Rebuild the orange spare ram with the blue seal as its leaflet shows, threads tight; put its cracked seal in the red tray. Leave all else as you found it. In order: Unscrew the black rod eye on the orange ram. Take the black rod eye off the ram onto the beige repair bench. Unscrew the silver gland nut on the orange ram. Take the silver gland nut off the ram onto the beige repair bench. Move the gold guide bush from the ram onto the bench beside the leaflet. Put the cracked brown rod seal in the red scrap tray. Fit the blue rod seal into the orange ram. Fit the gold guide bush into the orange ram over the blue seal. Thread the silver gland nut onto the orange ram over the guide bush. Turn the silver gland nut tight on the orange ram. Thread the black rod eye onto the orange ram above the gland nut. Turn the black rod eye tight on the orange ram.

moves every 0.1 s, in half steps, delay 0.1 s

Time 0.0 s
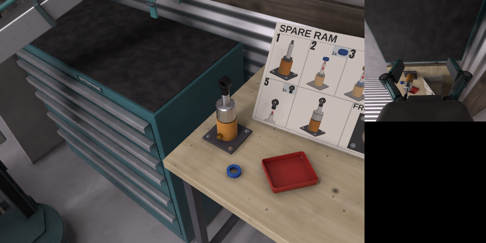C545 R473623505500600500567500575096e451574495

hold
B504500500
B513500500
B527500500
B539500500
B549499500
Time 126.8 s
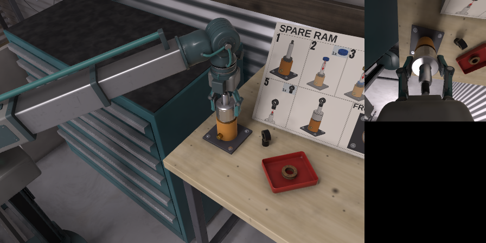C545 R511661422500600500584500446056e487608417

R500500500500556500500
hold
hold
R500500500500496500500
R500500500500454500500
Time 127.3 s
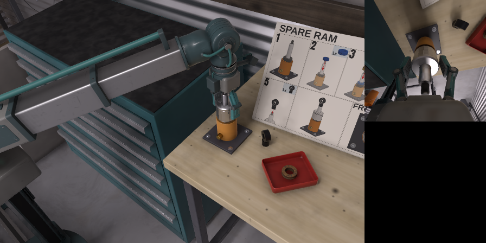C545 R511661422500600500556500417066e487608416

R500500500500408500500
R500500500500374500500
R500500500500358500500
R500500500500352500500
R500500500500350500500
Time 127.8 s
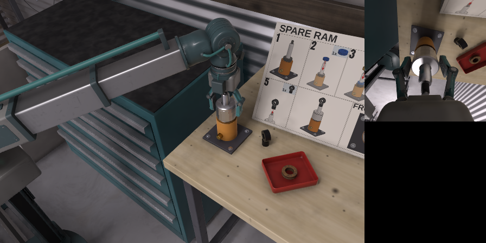C545 R511661422500600500592500461066e487608417

R500500500500350500500
R500500500500350500500
R500500500500348500500
R500500500500348500500
R500500500500348500500
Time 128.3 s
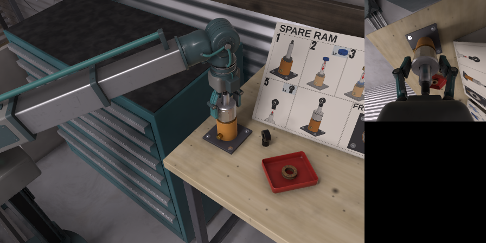C545 R511661422500600500580500560066e487608416

R500500500500350500500
R500500500500350500500
R500500500500350500500
R500500500500348500500
R500500500500348500500
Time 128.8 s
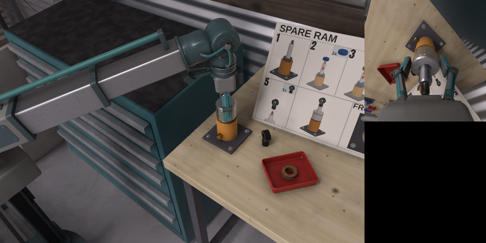C545 R511661422500600500488500599066e487608416

R500500500500348500500
R500500500500350500500
R500500500500350500500
R500500500500350500500
R500500500500348500500
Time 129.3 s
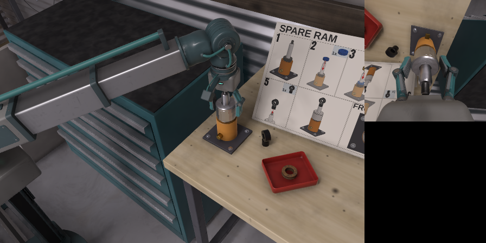C545 R511661422500600500408500539066e487608416

R500500500500348500500
R500500500500348500500
R500500500500350500500
R500500500500350500500
R500500500500354500500
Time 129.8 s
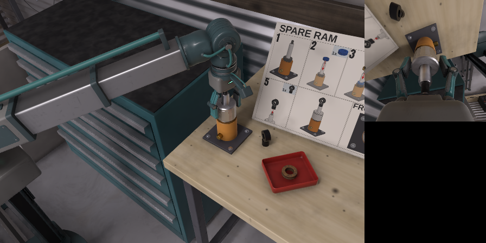C545 R511661422500600500420500440066e488608416

R500500500500376500500
R500500500501406499500
R500500500501444499500
hold
R500500500500490500500
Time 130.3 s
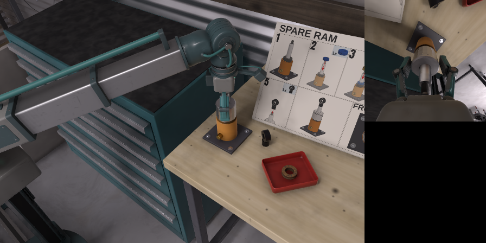C545 R511661422500600500487500401066e487608416

R500500500500496500460
R500500500500500500460
R500500500500500500460
R500500500500500500460
R500500500500500500490
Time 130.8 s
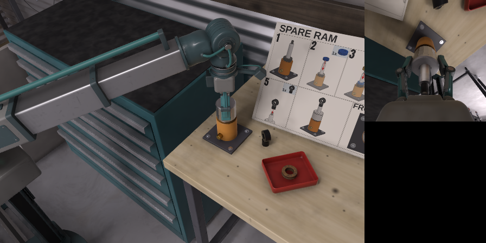C545 R511661422500600500491500400056e487608416

R500500500500500500490
R500500500500500500490
hold
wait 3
R500500500500544500500
R500500500500586500500
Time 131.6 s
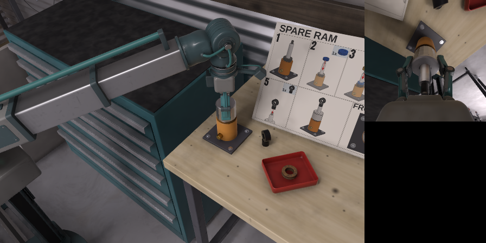C545 R511661422500600500491500400056e487608416

R500500500500620500500
R500500500499632501500
R500500500499638501500
R500500500499640501500
R500500500500640500500
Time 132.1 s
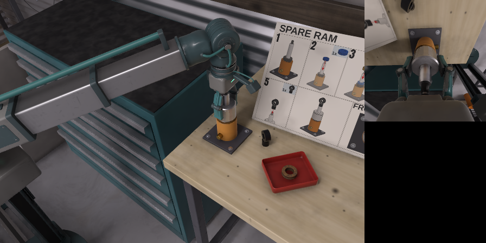C545 R511661422500600500427500432056e487608416

R500500500500640500500
R500500500500640500500
R500500500500640500500
R500500500500640500500
R500500500500640500500
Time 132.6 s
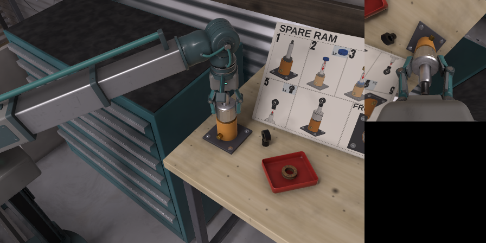C545 R511661422500600500402500522056e487609416

R500500500501642501500
R500500500501642501500
R500500500501640501500
R500500500500640500500
R500500500500640500500
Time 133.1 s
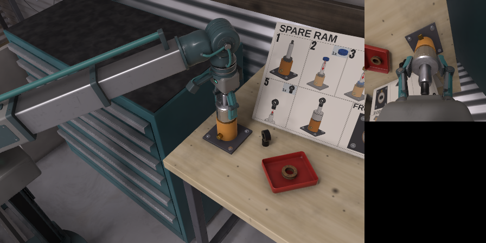C545 R511661422500600500464500593056e487609417

R500500500500640500500
R499500499500640500500
R499500499500640500500
R500500500500642500500
R500500500500642500500
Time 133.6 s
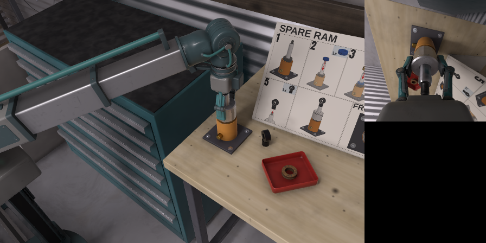C545 R511661422500600500556500583056e487609417

R500500500500640500500
R500500500500640500500
R500500500500640500500
R500500500500640500500
R500500500500640500500
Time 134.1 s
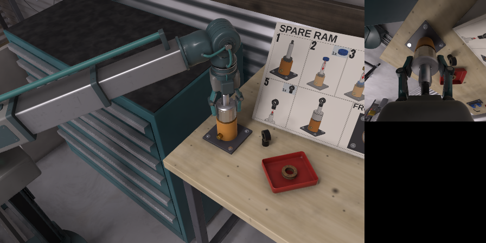C545 R511661422500600500600500500056e487609417

R500500500500636500500
R500500500500616500500
R500500500500590500510
R500500500499556499500
hold
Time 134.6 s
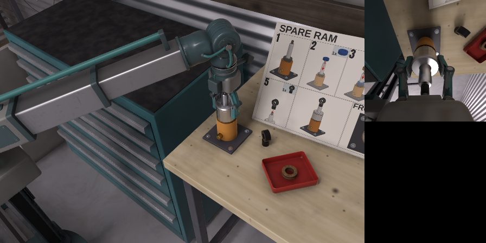C545 R511662422500600500565500424056e487609416

hold
R500500500500496500500
R500500500500454500500
R500500500500408500500
R500500500500374500500
